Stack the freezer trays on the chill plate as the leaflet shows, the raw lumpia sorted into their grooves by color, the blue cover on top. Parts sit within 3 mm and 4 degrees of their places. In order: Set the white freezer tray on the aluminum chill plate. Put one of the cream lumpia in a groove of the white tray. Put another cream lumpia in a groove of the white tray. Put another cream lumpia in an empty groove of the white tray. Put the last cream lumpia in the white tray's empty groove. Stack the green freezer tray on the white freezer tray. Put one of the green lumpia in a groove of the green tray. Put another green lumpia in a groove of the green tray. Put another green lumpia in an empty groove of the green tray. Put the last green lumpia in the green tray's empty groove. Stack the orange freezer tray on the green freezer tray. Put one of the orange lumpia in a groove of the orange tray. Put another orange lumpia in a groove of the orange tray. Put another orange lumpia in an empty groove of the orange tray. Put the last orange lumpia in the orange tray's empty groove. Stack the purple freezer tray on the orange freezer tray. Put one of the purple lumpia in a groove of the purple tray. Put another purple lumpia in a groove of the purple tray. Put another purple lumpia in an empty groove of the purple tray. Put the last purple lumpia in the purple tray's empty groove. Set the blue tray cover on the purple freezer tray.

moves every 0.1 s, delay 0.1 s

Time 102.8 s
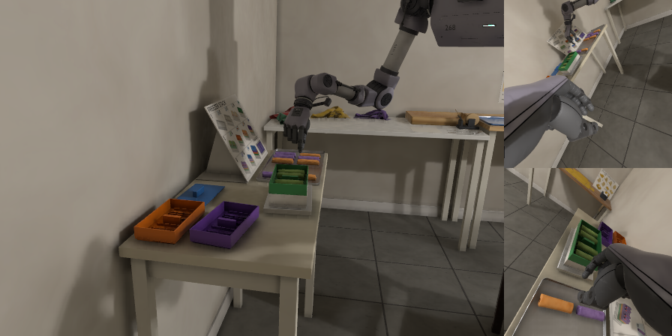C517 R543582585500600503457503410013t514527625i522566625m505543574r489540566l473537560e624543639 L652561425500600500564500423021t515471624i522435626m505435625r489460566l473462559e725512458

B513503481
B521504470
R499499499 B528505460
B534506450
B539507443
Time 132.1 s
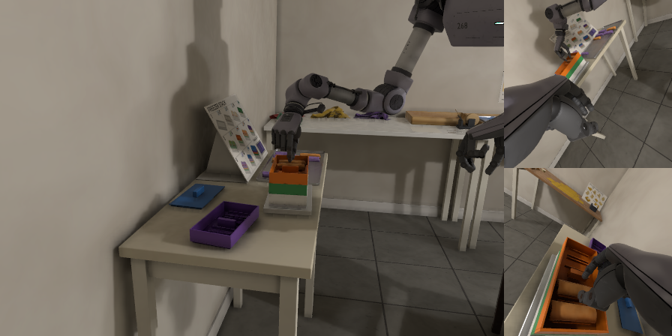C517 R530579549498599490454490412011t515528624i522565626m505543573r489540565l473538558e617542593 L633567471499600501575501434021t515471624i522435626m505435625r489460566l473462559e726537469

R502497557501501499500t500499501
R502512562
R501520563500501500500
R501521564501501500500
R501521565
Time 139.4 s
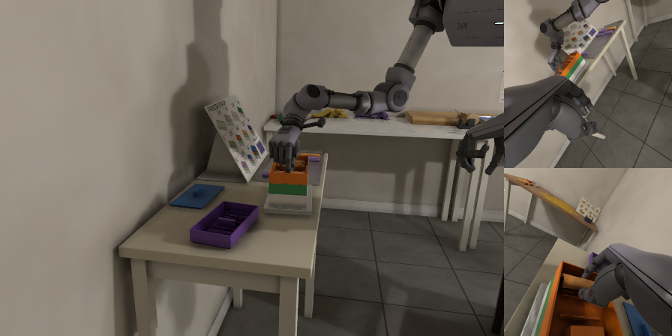C517 R526586523497597476455477414006t515532624i522562625m505544564r488542558l473539552e614538577 L633567471499600501575501434021t515471624i522435626m505435625r489460566l473462559e726537470

Rt500499500i500501500
Rt500499500i500501500
Rt500497500i500502500m500500502r500499502l500500501
Rt500497500m500499505r500499505l500499504
Rt500497500m500499505r500499504
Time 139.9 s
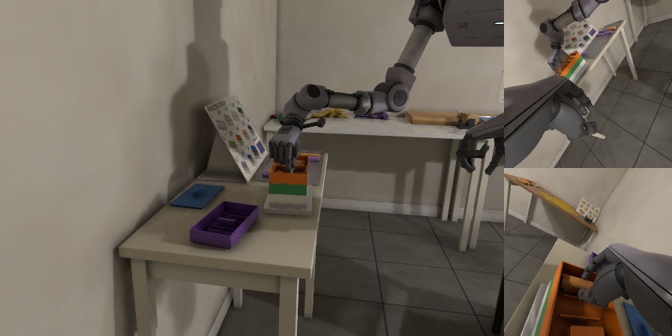C517 R526585523497597476455477414008t515531624i522564625m505544564r488542558l473539552e614538577 L633567471499600501575501434021t515471624i522435626m505435625r489460566l473462559e726537470

Rt500497500
R500498501t500496500
R500482502501500500500m500500501
R501466507
R505463523502501500500t500500501m500500502r500499502l500500502
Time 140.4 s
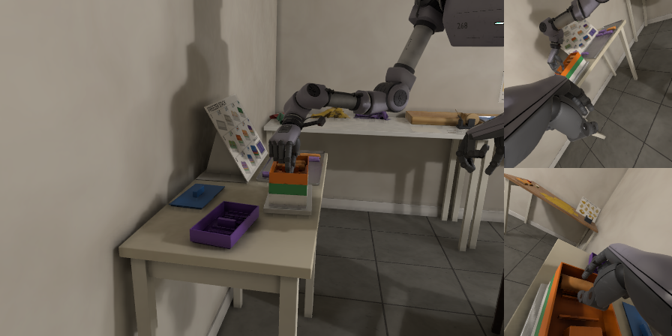C517 R526583524497597476455477414012t515527624i522565625m505543569r489541562l473538556e614539577 L633567471499600501575501434021t515471624i522435626m505435625r489460566l473462559e726537470

R511475543503501499500t500501500m500500503r500499503
R516492559503501499500m500500504r500499503l500500503
R517506564502500499500r500500502
R517513565502500499500
R517514568502500499500r500500501
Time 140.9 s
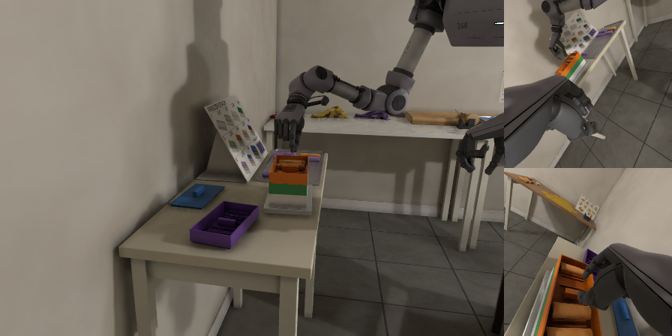C517 R532573546496598480453481414012t515527624i522565625m505543573r489540565l473538559e620543595 L633567471499600501575501434021t515471624i522435626m505435625r489460566l473462559e726537469

R517513568502500499500
R517513565502501499500
R517513565502501499500i500501500
R518513565503501499500
R517513566
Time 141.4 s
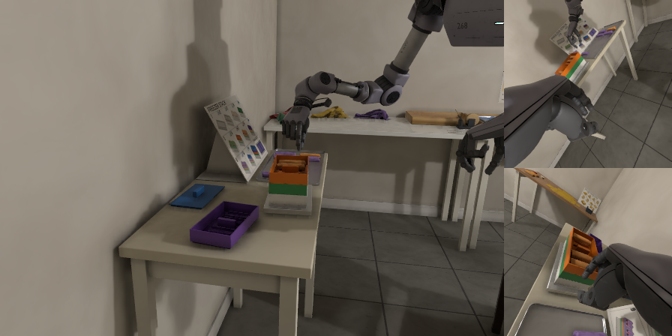C517 R542580580498599484452485413012t515527624i522565625m505543574r489540566l473538559e629537634 L633567471499600501575501434021t515471624i522435626m505435625r489460566l473462559e726537469

R517513565502500500500
R517513568502500500500
R517513566502501499500
R517513566503501499500
R517513567
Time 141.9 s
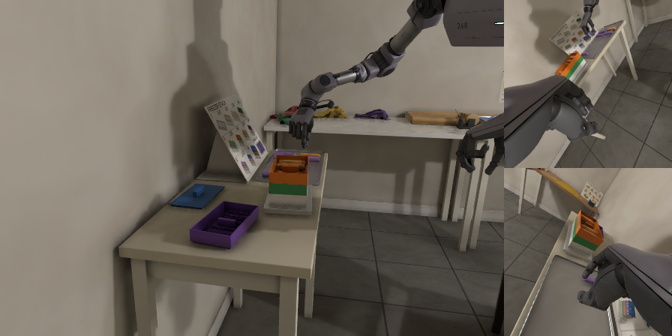C517 R551587614498599488452489413012t515527624i522566625m505543574r489540566l473538559e633511665 L633567471499600501575501434021t515471624i522435626m505435625r489460566l473462559e726537469

R517513566502501500500
R517513566503501499500
R517513565503500499500
R516514562502500499500
R512521545
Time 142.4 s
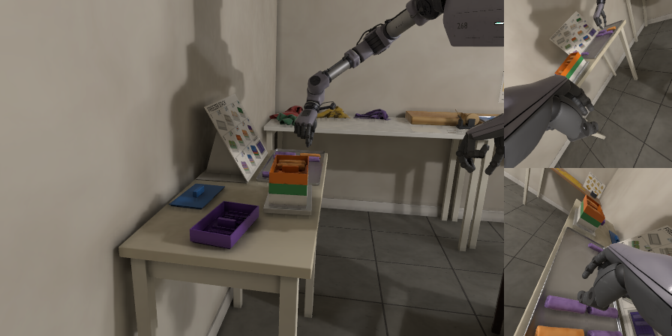C517 R560594649498600494450494413012t515527624i522566625m505543574r489540566l473538559e630492674 L633567471499600501575501434021t515471624i522435626m505435625r489460566l473462559e726537469

R508527527501500500500
R504520510
hold
R500500501501500499500
hold
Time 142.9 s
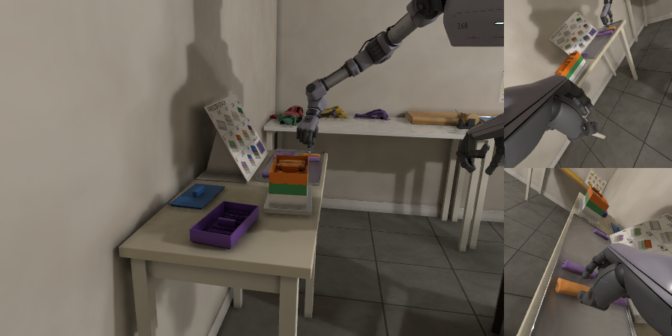C517 R564602663498600494450494413012t515527624i522566625m505543574r489540566l473538559e631502670 L633567471499600501575501434021t515471624i522435626m505435625r489460566l473462559e726537470

R500501499
hold
hold
R499506500t500498500i500502500
R498512500
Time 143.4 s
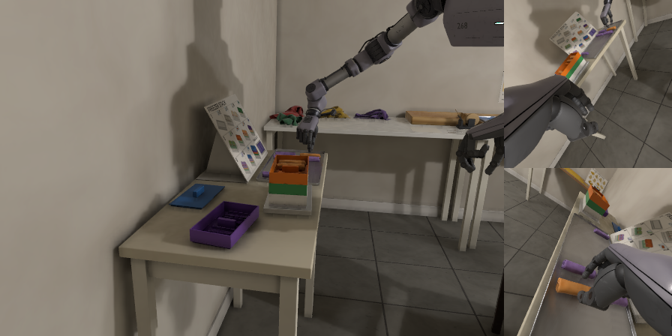C517 R564602663499600495450495413012t515527624i522566625m505543574r489540566l473538559e631502670 L633567471499600501575501434021t515471624i522435626m505435625r489460566l473462559e726537470

R499515499t500498500
R500513500
R500508501
R500503500
hold
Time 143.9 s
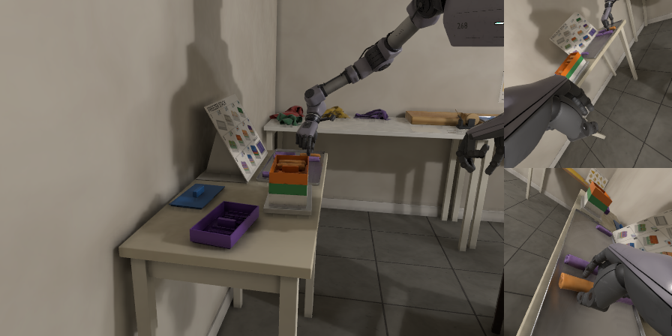C517 R564608663499600495450495413015t515525624i522568625m505543574r489540566l473538559e630509665 L633567471499600501575501434021t515471624i522435626m505435625r489460566l473462559e726537470

hold
Rt500504500i500497500
Rt500505500i499496500
Rt500505500
Rt500504500i499496500
Rt500504500i499496500
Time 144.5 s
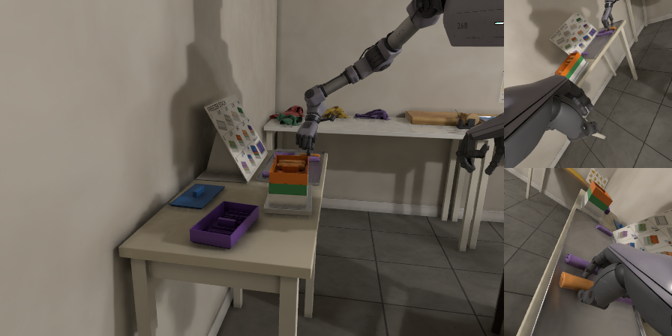C517 R564608663499600495450495413009t515530624i522564625m505543574r489540566l473538559e630509665 L633567471499600501575501434021t515471624i522435626m505435625r489460566l473462559e726537470

Rt500499500i499495500
Rt501503499i500497499
Rt501507498i500494498m500500497r500500497l500500498
R500490499i500496498
R499471497501500501500t501509498i500494498m500500497r500500497l500500497
R494462483502500500500m500500497r500500497
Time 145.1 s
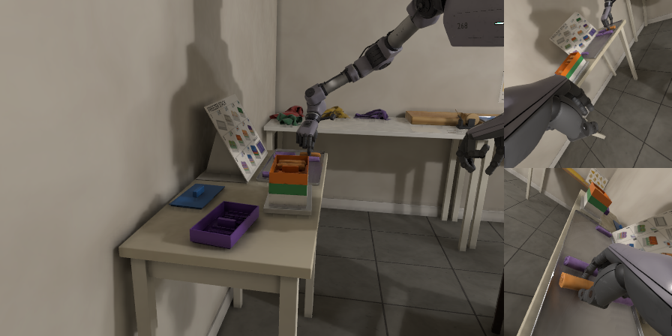C517 R563605662499600495450495414006t515531624i522562625m505543571r489540563l473538558e631508667 L633567471499600501575501434021t515471624i522435626m505435625r489460566l473462559e726537470

R489468458t501507498m500500497l500500498
R485479437501499499500i500493498m500500497r500500497l500500498
R484483430
R482484431501499500500t501505499m500500497r500501498l500500498
R481484429502500500500
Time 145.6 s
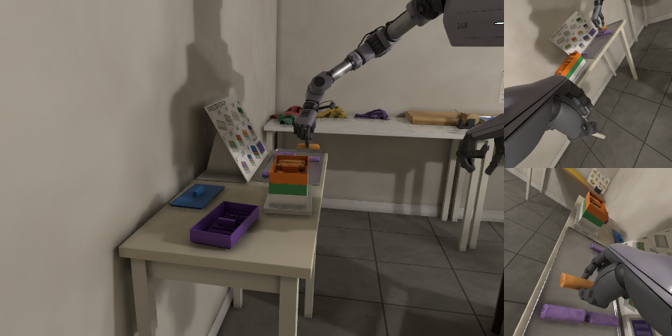C517 R557592637500600499451499413005t515533624i522561625m505543568r489540560l473538555e631496673 L633567471499600501575501434021t515471624i522435626m505435625r489460566l473462559e726537470

R481485432502500500500
R481485432502500501500t501506498m500501498r500501499l500501499
R481485432502500501500
R482485430502500500500
R482485431503499500500
